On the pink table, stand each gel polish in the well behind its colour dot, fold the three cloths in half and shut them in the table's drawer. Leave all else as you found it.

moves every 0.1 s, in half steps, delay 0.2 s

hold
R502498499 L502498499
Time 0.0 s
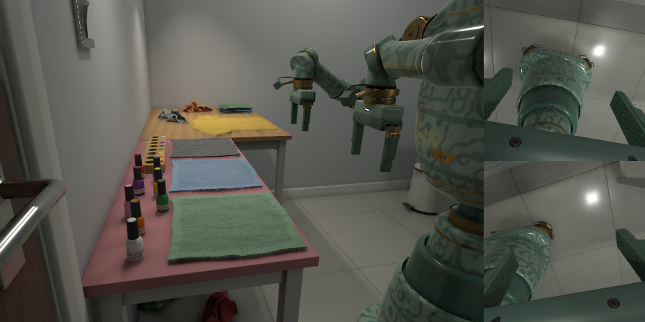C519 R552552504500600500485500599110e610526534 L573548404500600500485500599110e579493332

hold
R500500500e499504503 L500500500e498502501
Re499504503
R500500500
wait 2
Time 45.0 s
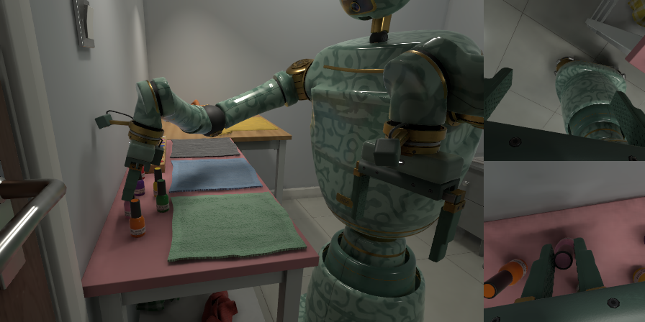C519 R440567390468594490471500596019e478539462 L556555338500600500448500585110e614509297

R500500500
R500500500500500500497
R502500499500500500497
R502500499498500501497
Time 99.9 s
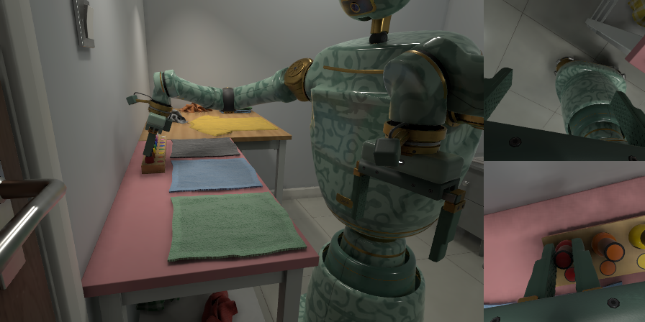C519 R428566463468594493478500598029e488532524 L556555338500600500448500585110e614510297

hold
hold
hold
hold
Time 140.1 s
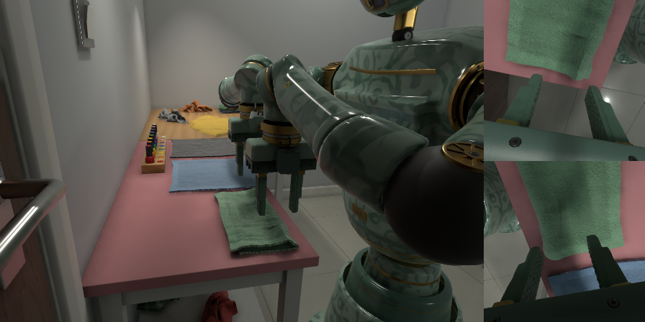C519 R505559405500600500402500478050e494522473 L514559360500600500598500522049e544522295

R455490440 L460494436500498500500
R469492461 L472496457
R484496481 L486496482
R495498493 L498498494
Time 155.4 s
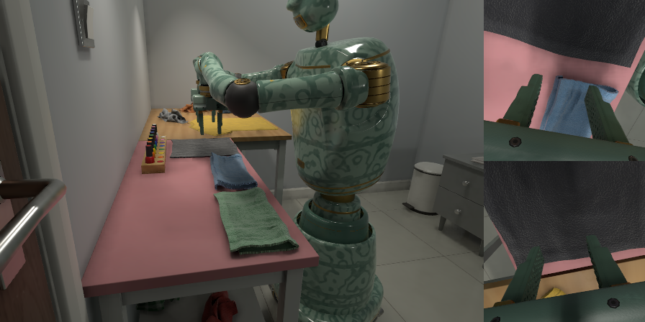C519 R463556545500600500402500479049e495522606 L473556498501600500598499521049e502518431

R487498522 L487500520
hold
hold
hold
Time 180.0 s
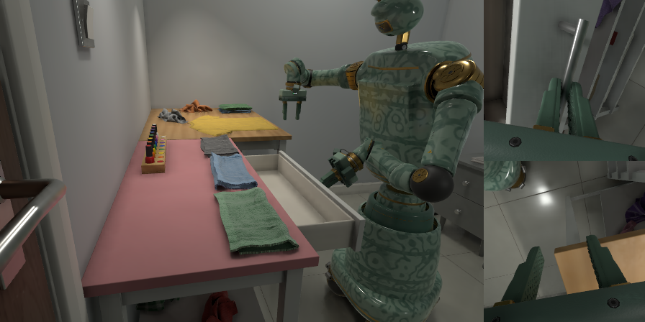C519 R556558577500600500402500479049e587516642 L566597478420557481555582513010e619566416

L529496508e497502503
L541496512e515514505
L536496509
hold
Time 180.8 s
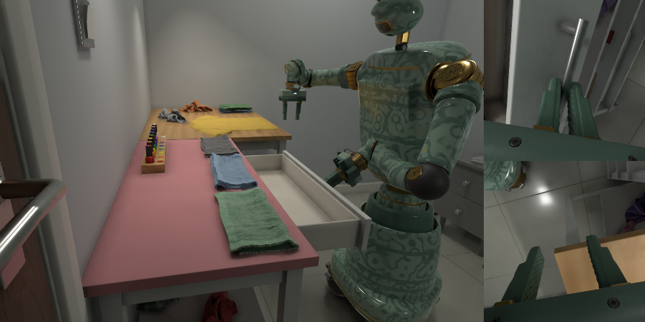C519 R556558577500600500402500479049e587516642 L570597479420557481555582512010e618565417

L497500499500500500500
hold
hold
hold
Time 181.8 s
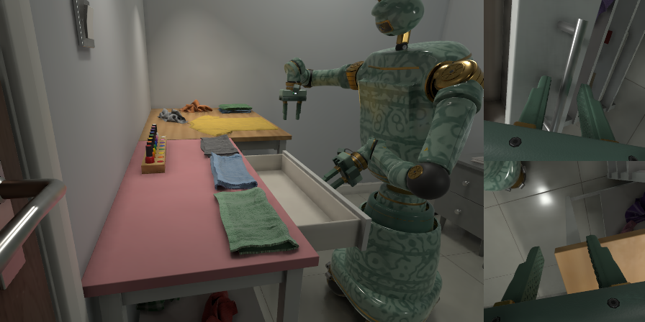C519 R556558577500600500402500479049e585517642 L570597479422560482559580513031e617565416

R478498487 L516484502506500472500e501504504
R478498487 L517476504506498472500e500508511
R476500488 L515466505506498472500
R475500486 L510460504506500472503e495512521
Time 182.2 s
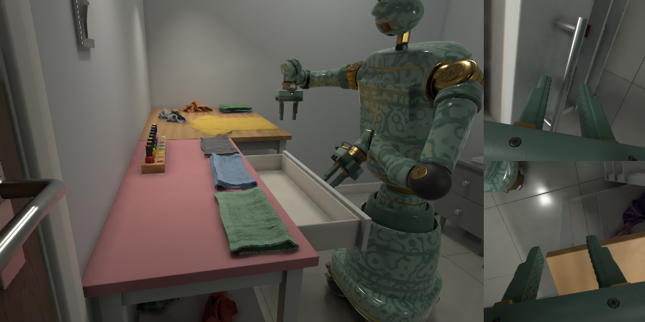C519 R551558574500600500402500479049e581518638 L573595479435575486573567516031e618566417

R477498485 L501456504507500474500e466486511
R476498488 L492452501507500474500e429444494
R476500488 L489448500506500472500e410408480
R476500488 L491448499505500470504e415392476
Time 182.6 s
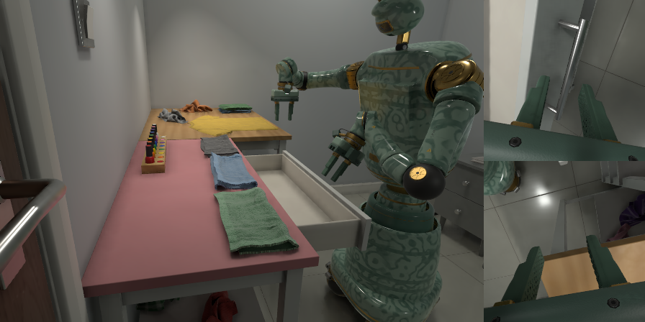C519 R545558571500600500402500479049e577519635 L574586480451587490585550519034e611562419

R478498487 L491446499505500470500e431392478
R478498487500498500500 L488446503508500471500e449408486
R477500485 L475454514507498474500e459436505
R477500485 L461460526505498479503e461458526
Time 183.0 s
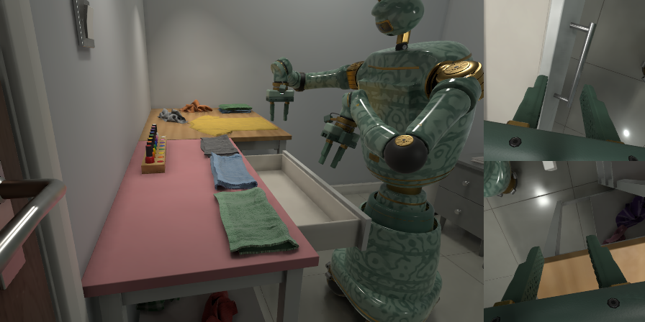C519 R540558569500600500402500479049e573520631 L572574480471595493593530520038e596541415

R476498488 L451472539503500486500
R476498488500500500497 L444480544503500490500
R476500488500500500497 L441484547503500492500
R478500487 L439484548502500493500
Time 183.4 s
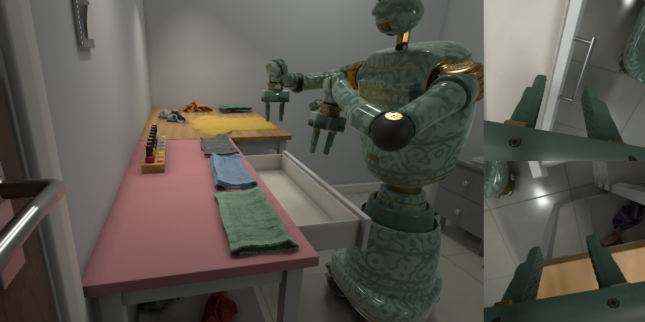C519 R535558566500600500402500478046e569521627 L563567487485599496596516521041e587534423

R478498487 L441484547502500493500e471492563
R478498487 L441484547502500493504
R475498486 L440484545502500493500e475480562
R475498486 L439484548502500495500e476472563
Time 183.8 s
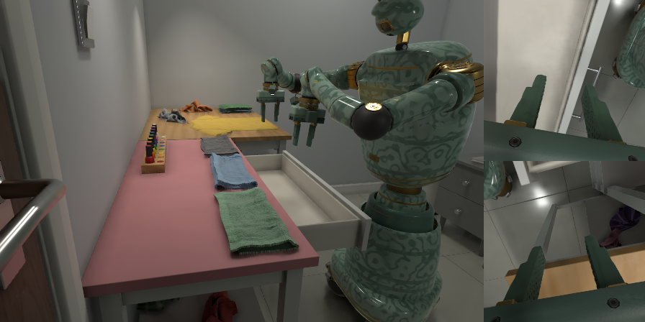C519 R530558564501600500402501478046e566521624 L552564496491600497597509522041e582531433

R478500487 L439484548502500495500e481478570
R480500488 L442484544502500495500
R483498490 L454488536503500497500
R486498493 L468492523501500497500
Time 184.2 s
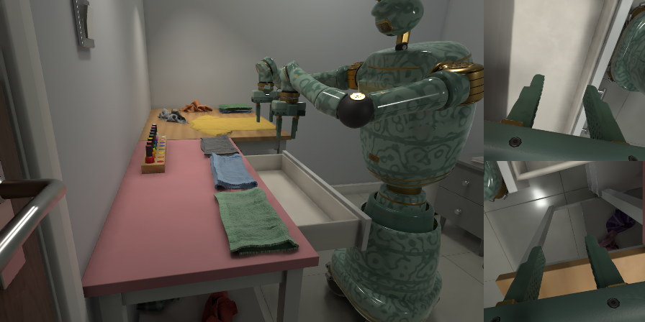C519 R524558560501600500402501478046e563522619 L537560507498600499598502522045e576525452

L485496510
hold
R502498499 L500500500
hold
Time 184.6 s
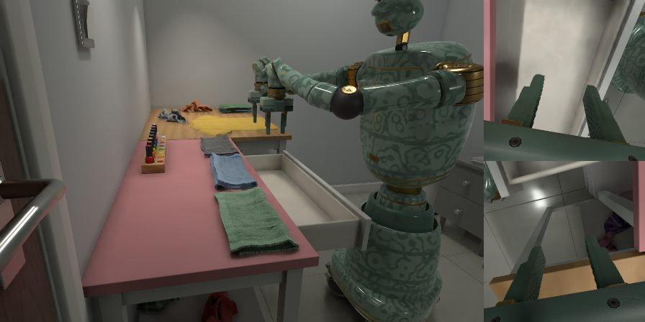C519 R522558559501600500402501478046e562522617 L532558512501600500598499521045e576523458

hold
B501500500
B504499500
B506499500
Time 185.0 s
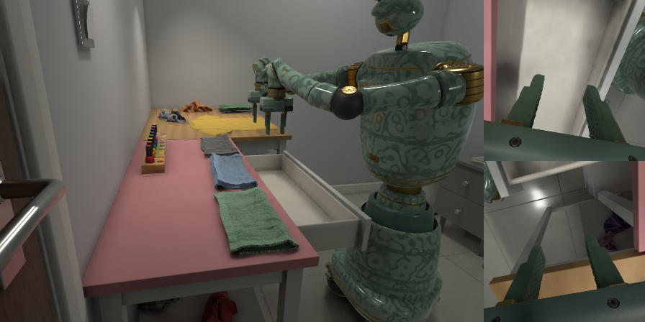C519 R522558559500600500402500478046e562522617 L531558512500600500598500522045e576523458

B508499500
B511498500
B513498500
B515498500
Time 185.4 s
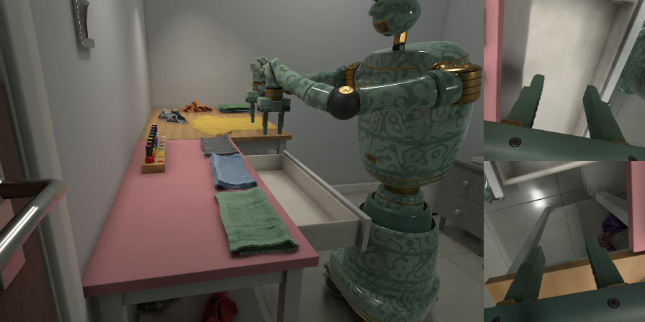C519 R518558559500600500402500478046e558522617 L528558511500600500598500522045e572524458

B517497500
B518497500
B519497500
B520497500
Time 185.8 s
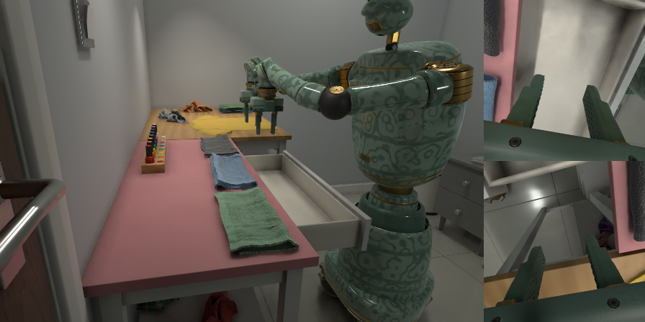C519 R512558559500600500402500478046e553522617 L522558511500600500598500522045e567524458

B521496500
B521496500
B521496500
B520497500
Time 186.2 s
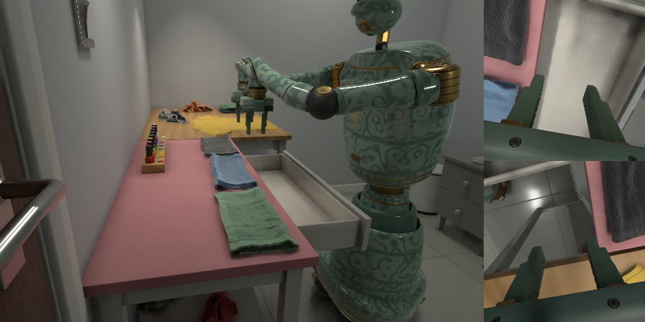C519 R502558558500600500402500478046e542522616 L512558511500600500598500522045e556524457

B520497500
B519497500
B518497500
B517497500
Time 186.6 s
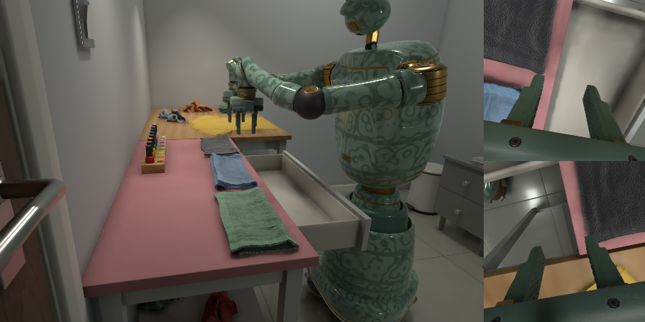C519 R493558558500600500402500478046e533522616 L503558510500600500598500522045e547523457

B515498500
B513498500
B511498500
B508498500
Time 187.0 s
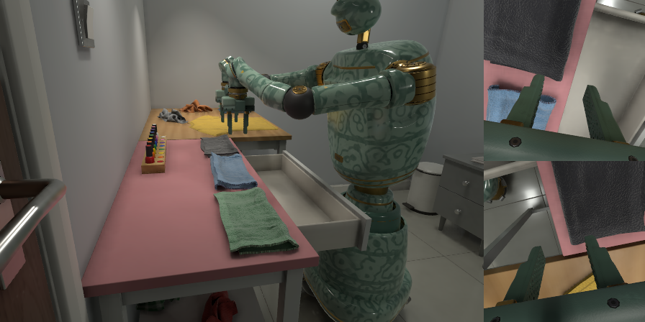C519 R486558557500600500402500478046e526522615 L496558510500600500598500522045e540524456

B506499500
B504500500
hold
hold
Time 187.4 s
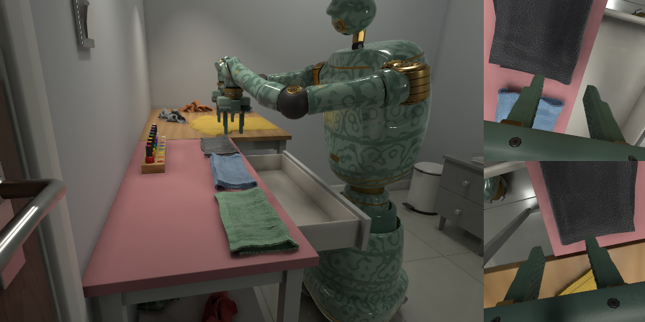C519 R484558557500600500402500478046e523522615 L493558510500600500598500522045e537523456

hold
R500510500 L503508501
R499522498500500500497 L500520500
R499532498 L501532502
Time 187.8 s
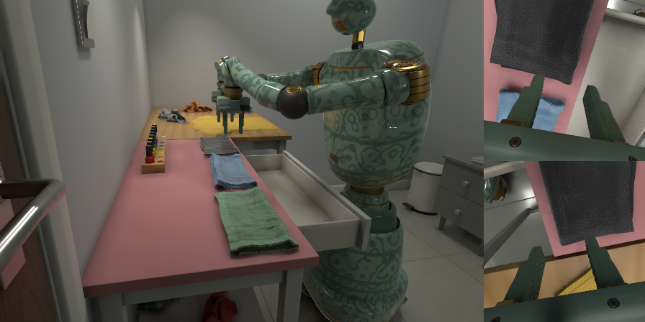C519 R483559557500600500402500478046e524523615 L493559510500600500598500522045e538524456

R499540498 L501538502500500500497
R499544498 L503540503
R500544500 L503542501
R500544500 L501542502
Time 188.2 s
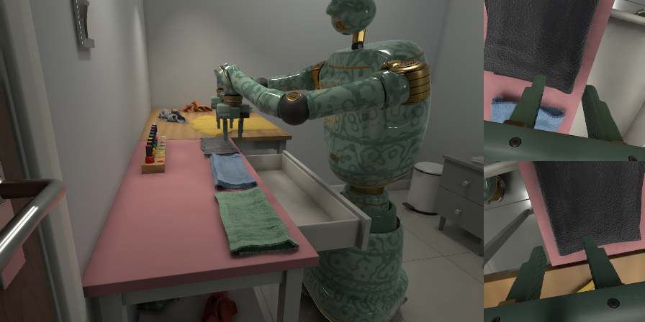C519 R483568557501600500402501478043e524528614 L493567510500600500598500522042e539529457

R500542500499500503500 L501540502
R500534500 L503532501
R502522499 L502522499
R502510499
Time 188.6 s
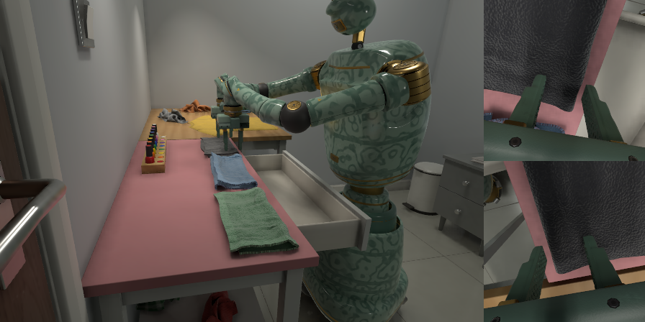C519 R483577557500600500402500478043e526534614 L493576510501600500598499522042e541535458

hold
L502502499
hold
R500500500500500500497 L502502499500500500497
L500500500
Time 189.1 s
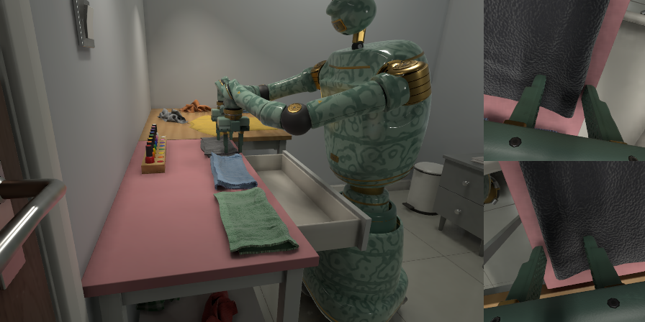C519 R483578557499600500402499478043e527535614 L493577510500600500598500522042e541536458

L502500499500500500497
R502500499502500499497 L502500499
L502500499500500500497
R502500499499500498497
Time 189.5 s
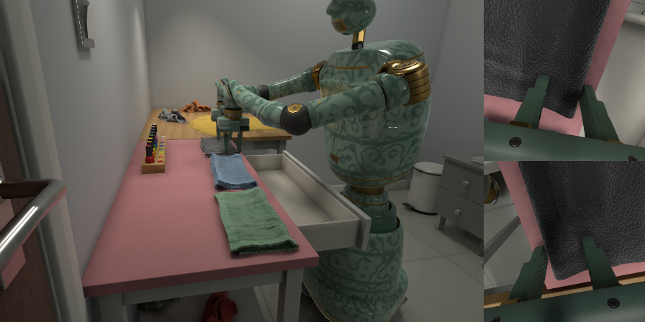C519 R483578557499600500402499478037e527535614 L493577510499600500598501522036e541536457

L502500499499500498497
R502500499500500500497
L503500501500500500497
R502500499500500500497
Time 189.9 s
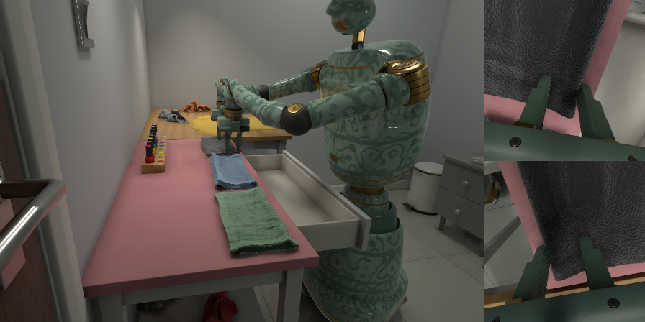C519 R483578557500600500402500478031e526535614 L493577510500600500598500522031e541535458

L502500499502500499497
R503500501500500500497
L502500499499500498497
R502500499500500500497
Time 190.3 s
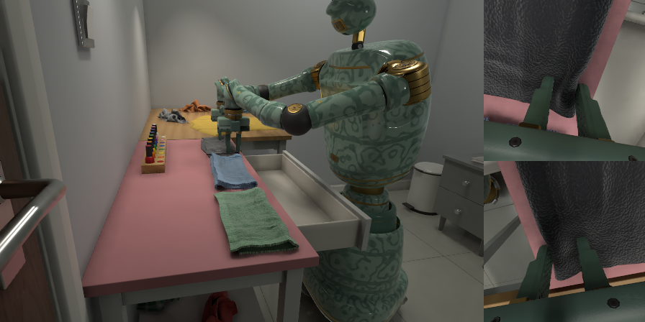C519 R483578556500600500402500478026e527535614 L493577510500600500598500522025e541536457

L502500499500500500497
R500500500499500498497
L500502500500500500497
R501500502500500500497
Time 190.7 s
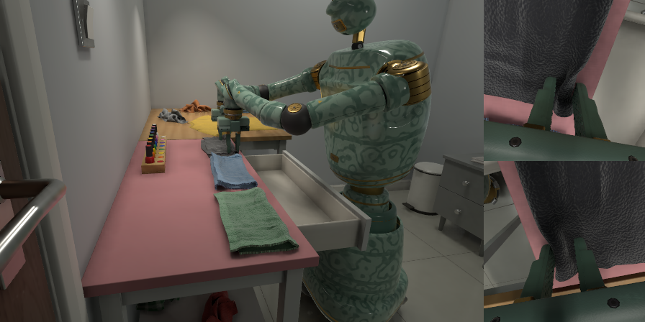C519 R483578556499600500402499478020e527535614 L493576510500600500598500522020e541536457

L500500500500500500497
R502500499500500500497
L499502498500500500497
R502500499500500500497
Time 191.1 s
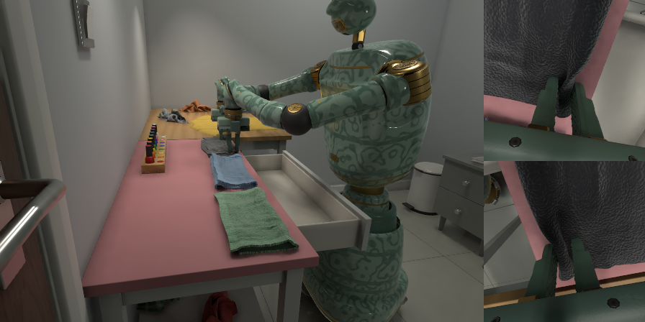C519 R483578556500600500402499478015e527535614 L493576510500600500598500522016e541536457

L499502498498500501497
R500502500502500499497
hold
R500500500500500500497
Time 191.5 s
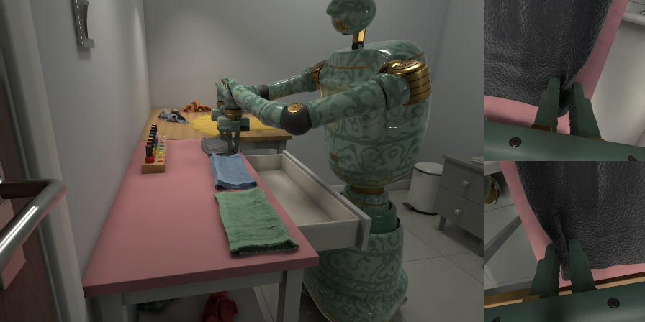C519 R483578556499600500402499478009e527535614 L493577511500600500598500521012e541535458

hold
hold
hold
hold
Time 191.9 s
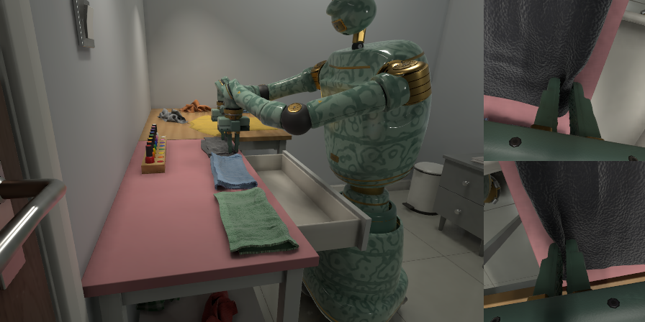C519 R483578556500600500402500478006e526535614 L493576511500600500598500521012e541535458

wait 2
R503488501 L502488499
R505474502 L506476500
R513462501500500500496 L513462501500500500497
R521452505 L519452503e494480490
R526450507 L526450505500500500497
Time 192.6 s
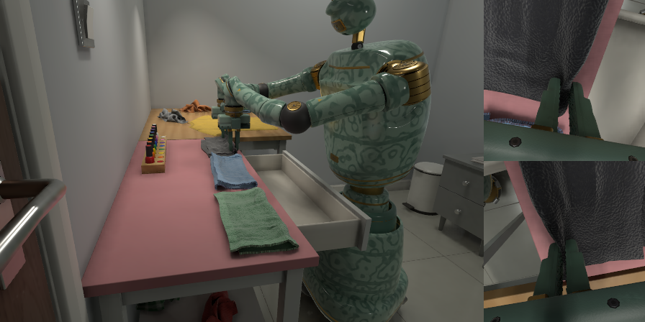C519 R484573557500600500402500478005e526532615 L495572510500600500598500522008e540533456

R528452506 L529454508
R530452505 L529452508
R531454507499500498508 L531452507
R531454507 L531454507
